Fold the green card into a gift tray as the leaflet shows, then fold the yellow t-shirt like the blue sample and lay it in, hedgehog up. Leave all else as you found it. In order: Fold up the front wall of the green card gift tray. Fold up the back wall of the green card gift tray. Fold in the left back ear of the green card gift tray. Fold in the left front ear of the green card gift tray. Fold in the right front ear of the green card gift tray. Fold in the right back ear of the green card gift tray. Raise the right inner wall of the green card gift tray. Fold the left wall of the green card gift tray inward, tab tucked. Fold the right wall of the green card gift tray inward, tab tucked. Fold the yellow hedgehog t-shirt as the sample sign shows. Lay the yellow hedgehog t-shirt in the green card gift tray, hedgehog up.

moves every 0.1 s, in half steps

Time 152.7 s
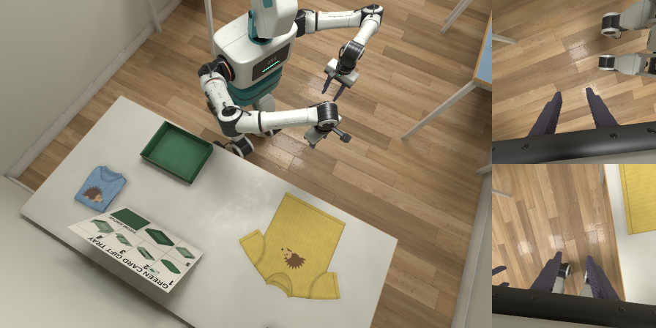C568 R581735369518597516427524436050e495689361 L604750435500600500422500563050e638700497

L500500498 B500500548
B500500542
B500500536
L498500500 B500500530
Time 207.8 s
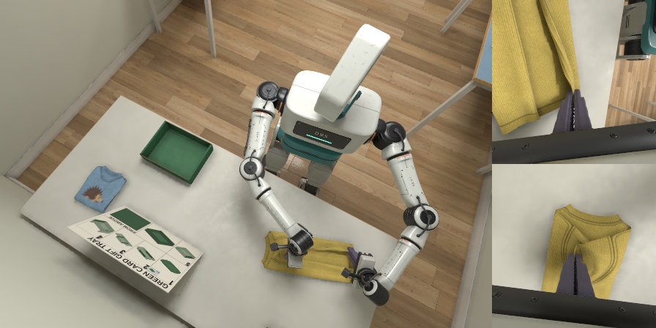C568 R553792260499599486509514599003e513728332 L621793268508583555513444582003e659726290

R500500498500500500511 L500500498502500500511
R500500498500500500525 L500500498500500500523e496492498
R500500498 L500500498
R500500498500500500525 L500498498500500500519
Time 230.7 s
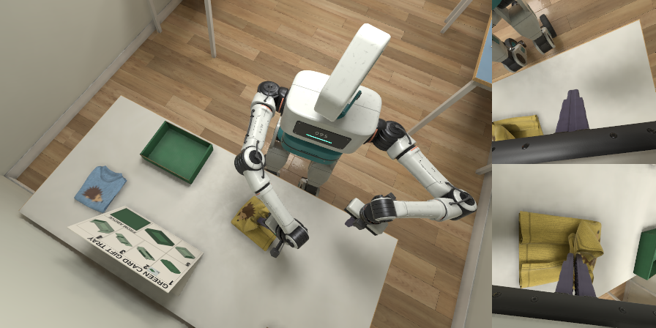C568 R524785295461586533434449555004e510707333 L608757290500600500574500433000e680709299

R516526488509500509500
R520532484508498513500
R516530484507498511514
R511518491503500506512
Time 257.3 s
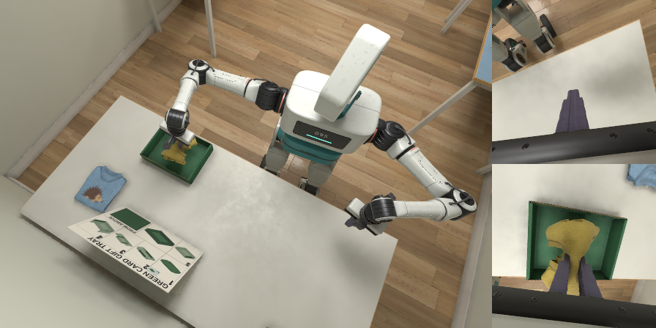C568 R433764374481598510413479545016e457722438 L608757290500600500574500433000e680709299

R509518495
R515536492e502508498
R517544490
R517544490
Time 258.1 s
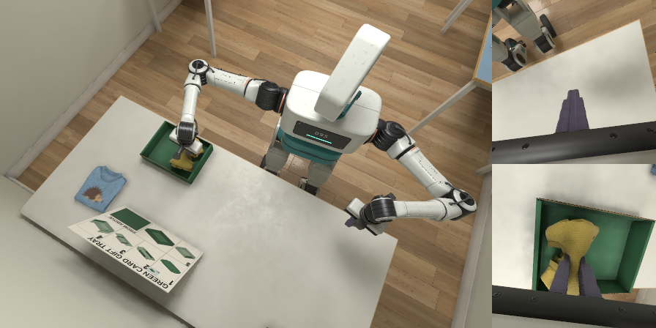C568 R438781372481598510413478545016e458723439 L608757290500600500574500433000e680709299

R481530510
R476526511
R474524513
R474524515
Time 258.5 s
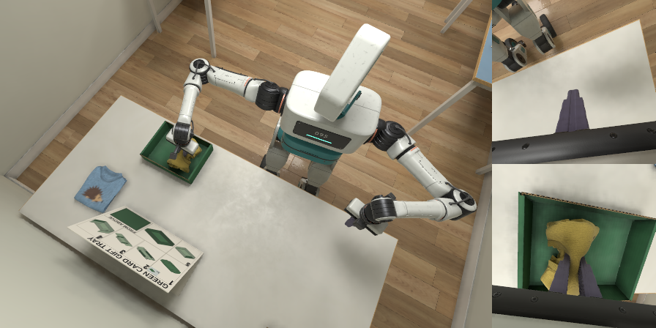C568 R433787374481598510413479545016e459724441 L608757290500600500574500433000e680709299

R472522515e505510507
R472520515e505512507
R472520513
R472520515
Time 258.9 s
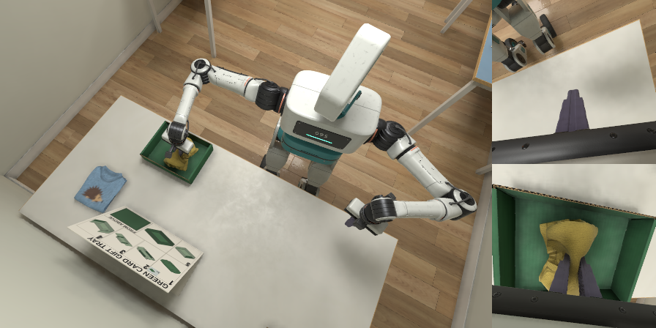C568 R427791377481598510413479545016e460726443 L608757290500600500574500433000e680709299

R472520517
R472520515
R480520512
R489518507
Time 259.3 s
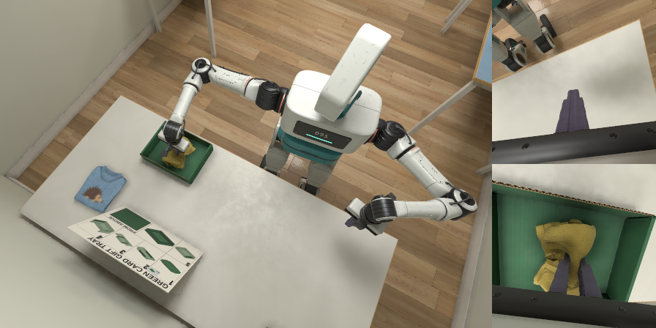C568 R422795380481598509413479545016e460726444 L608757290500600500574500433000e680709299

R493514505
hold
hold
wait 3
R500500504
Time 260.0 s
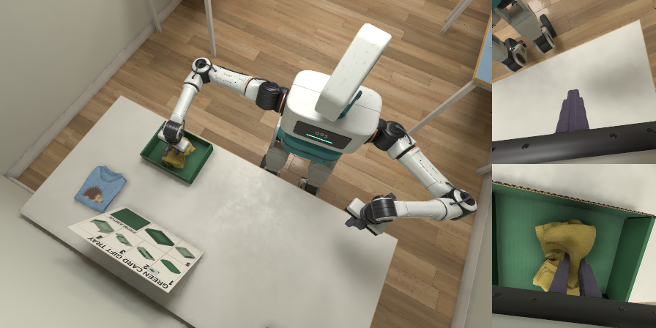C568 R422795380481598509413479545016e460726444 L608757290500600500574500433000e680709299

R502490502
R506484499
R511480493
R515480490
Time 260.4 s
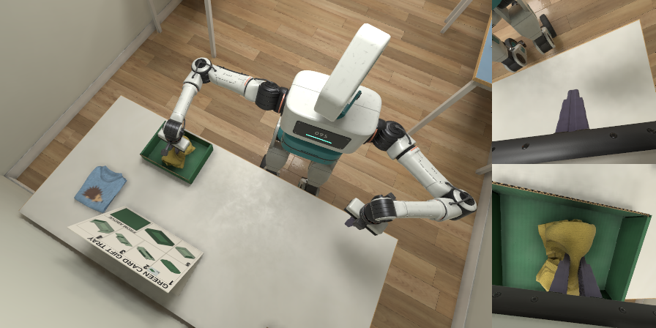C568 R423791379481598510413479545016e460726444 L608757290500600500574500433000e680709299

R519484490500500500506
R522494489
R522502489
R513504494
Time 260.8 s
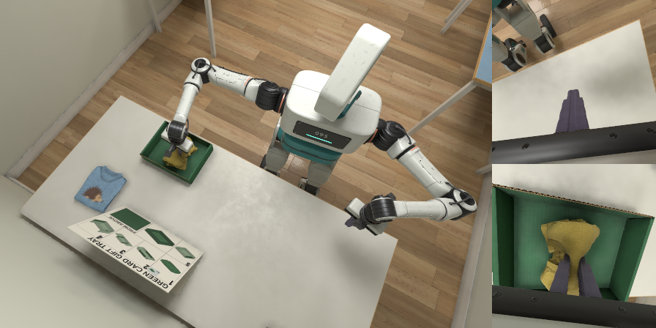C568 R428790377481598510414478545015e460725443 L608757290500600500574500433000e680709299

R504502497500498498500
hold
hold
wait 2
R504506499
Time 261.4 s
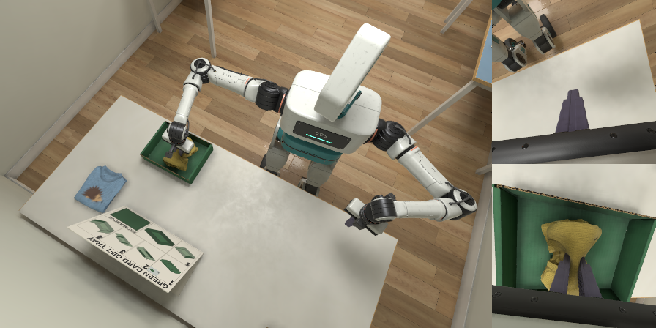C568 R428790377481598510413479545015e460725443 L608757290500600500574500433000e680709299

R508510497
R509512495
R509514495
R506514497e500504500
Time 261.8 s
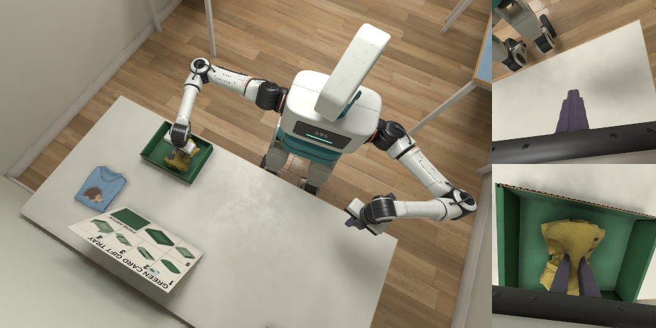C568 R430793376481598510413479545015e459725442 L608757290500600500574500433000e680709299

R506514497e500504500
R506514497e500502500
R506514497e499500496
R504510499
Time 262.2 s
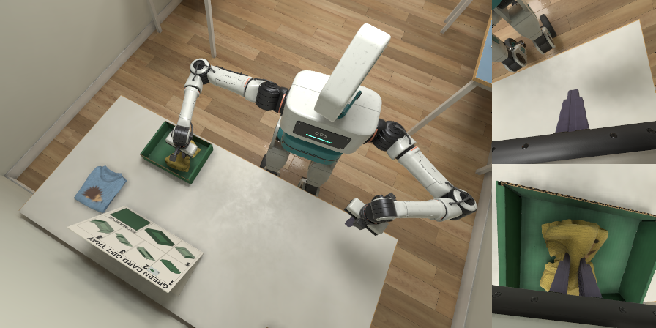C568 R431795375481598510413478545015e459725442 L608757290500600500574500433000e680709299

hold
hold
hold
R498500502
R491496505
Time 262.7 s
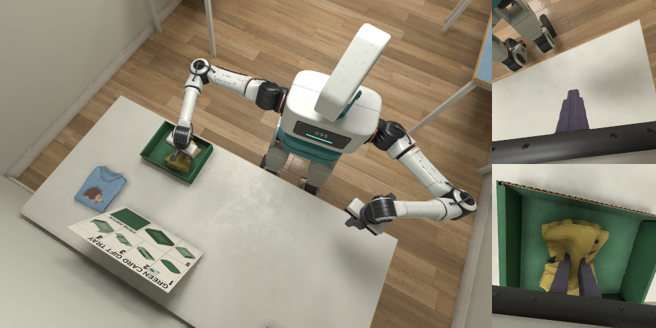C568 R431795375481598510413478545015e459725442 L608757290500600500574500433000e680709299

R485496508
R480498512
R478500513
R478504511
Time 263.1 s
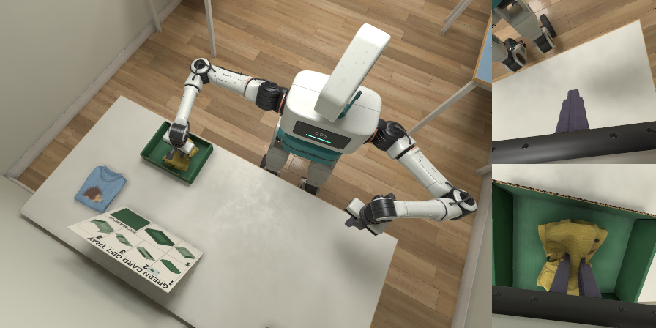C568 R427794377482598510413479545015e460726443 L608757290500600500574500433000e680709299

R483506508
R491508505
R496508501
hold
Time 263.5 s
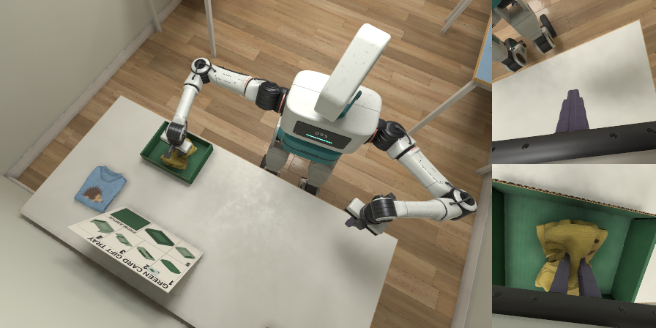C568 R425795378481598510413479545015e460726444 L608757290500600500574500433000e680709299

hold
hold
R498504502500500500515
R498504502498502498516
R500506500497502496500
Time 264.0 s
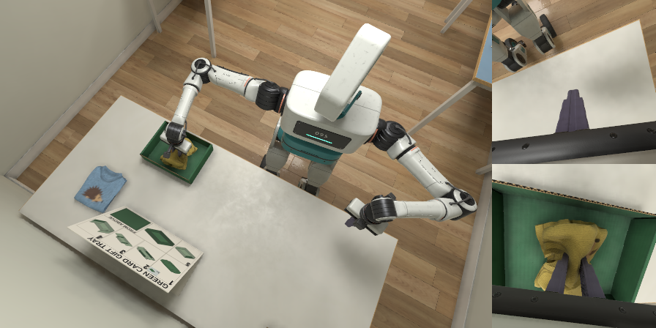C568 R425796379483598509413480546031e460726444 L608757290500600500574500433000e680709299

R500506500497500494517
R500502500497498492500
R500502500497500494508
R500502500497500496500
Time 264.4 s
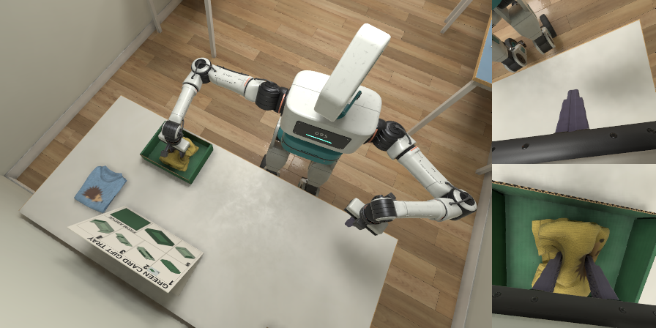C568 R425796378487599507412486546047e460726444 L608757290500600500574500433000e680709299

R500502500497500496508
R500502500499500496500
R500502500499500496508
hold
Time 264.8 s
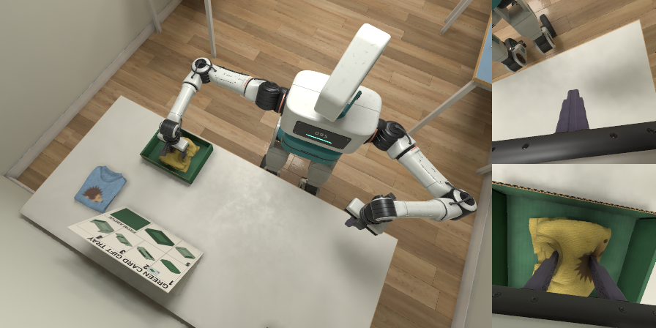C568 R425796378491599505412489546063e461726444 L608757290500600500574500433000e680709299

R500502500498500498508
R500502500498500498500
R500502500498500498500
hold
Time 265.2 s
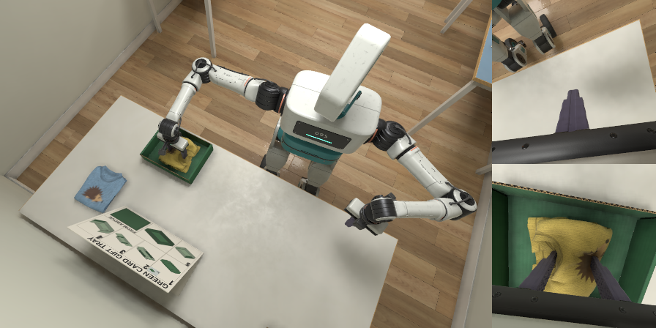C568 R425796378492600504412491546070e461726445 L608757290500600500574500433000e680709299

R498502500
hold
hold
R500502500500500498508
R500502500500500498516
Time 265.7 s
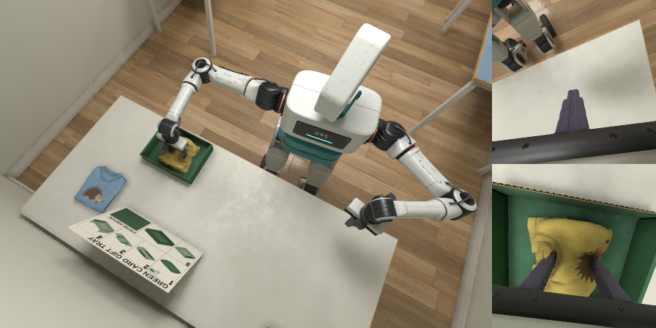C568 R425796378493600504411492546070e461726444 L608757290500600500574500433000e680709299

hold
R500502500498500498520
hold
R500502500500500500508
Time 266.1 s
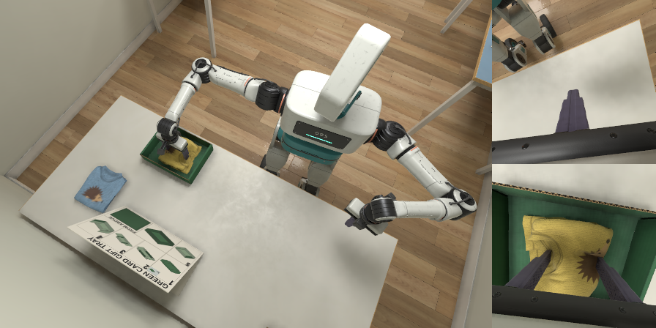C568 R425796378494600503411493546101e461726445 L608757290500600500574500433000e680709299

R500502500500500500500
R500502500500500498508
hold
R500502500500500500500
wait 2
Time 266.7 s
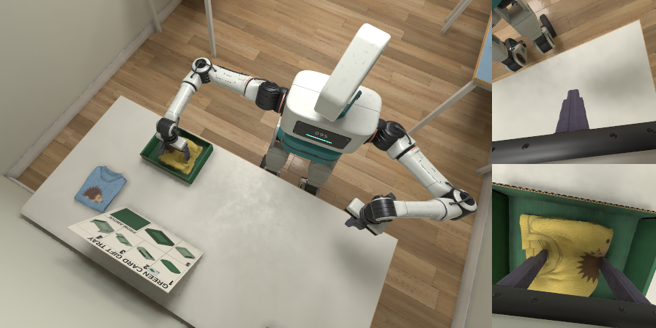C568 R425796378495600503411494546109e461726444 L608757290500600500574500433000e680709299

R500496500503500508500
R500492500508500517500
R502490498512500520500e497502494
R502490498512500520500e495500491
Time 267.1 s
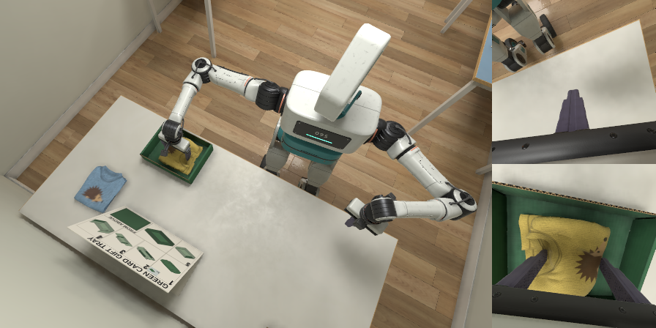C568 R425795378485599508412483545109e460726444 L608757290500600500574500433000e680709299

R506492497508500515500
R513496496505500511500
R513500494
R515502494
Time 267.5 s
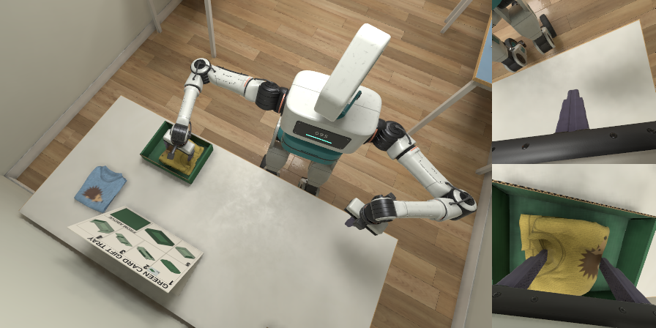C568 R427793377477597511414474545109e460726443 L608757290500600500574500433000e680709299

R513502494502500500500
R513502494
hold
hold
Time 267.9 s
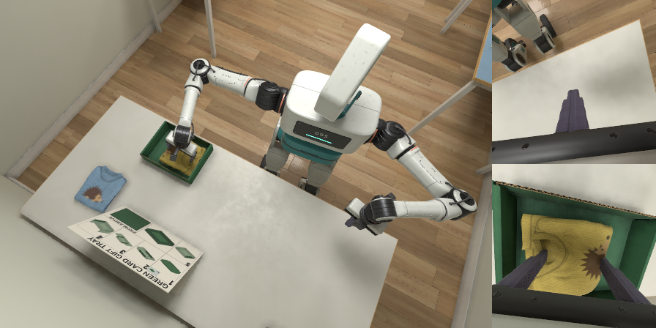C568 R430793376477597512414474545109e459725442 L608757290500600500574500433000e680709299

hold
hold
R500476500
R500450500
R496442503499500496500
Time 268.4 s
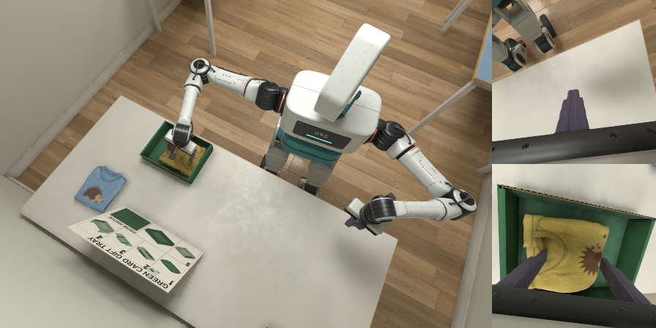C568 R430788376477597512414474545109e459725442 L608757290500600500574500433000e680709299

R491450511497500492500
R483460520494500485500
R477468525491500479500
R472472529489500476500e507516509
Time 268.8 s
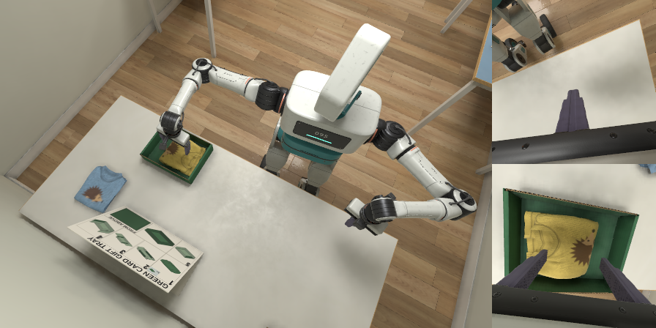C568 R426778380488599507412486545109e461726444 L608757290500600500574500433000e680709299

R472472529489500478500
R474472529489500478500
R476474527490500481500e498488500
R486484516494500487500
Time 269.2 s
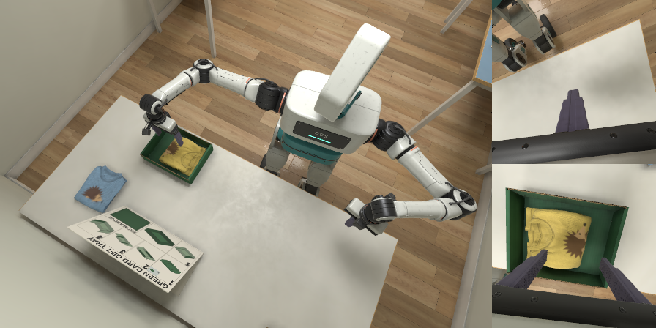C568 R421772386504600497411505546109e461727445 L608757290500600500574500433000e680709299

hold
R500498498
hold
R500500500502504502503
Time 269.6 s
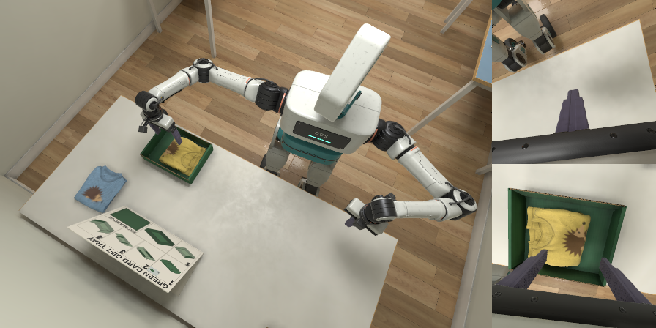C568 R420772387507600496411507546109e461727445 L608757290500600500574500433000e680709299

R498504498502516500500
R499506496502530500497
R500508496502536500500
R500508498502538500492
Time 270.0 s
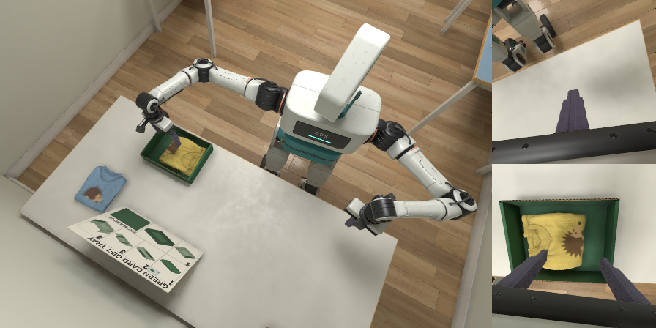C568 R420773386506600497422506562106e461726445 L608757290500600500574500433000e680709299

R500508496502538502500
R501508494502538502500
R500506496500536500500
R499506496500536500496e500508498
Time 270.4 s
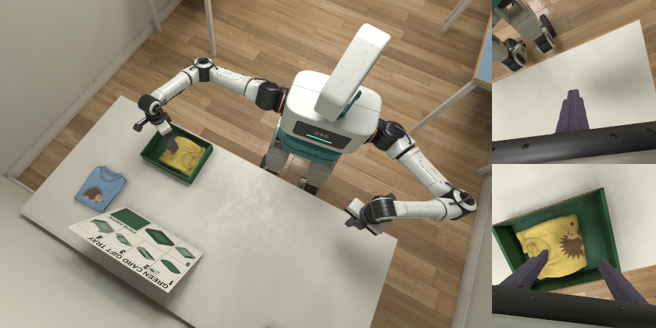C568 R420774385504600497442505582104e461726446 L608757290500600500574500433000e680709299

R499508496502536500500
R499508496502536500500
R500508496502538500500
R500506496502538500497
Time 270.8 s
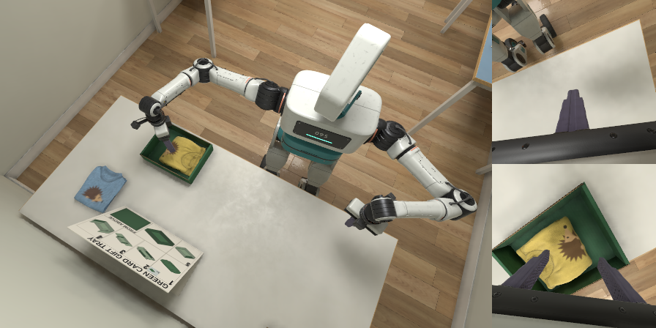C568 R420776384503600497468504595100e461727445 L608757290500600500574500433000e680709299

R500506496502536500507
R499506496502536502500
R499508496502536502500
R500508496502538500496
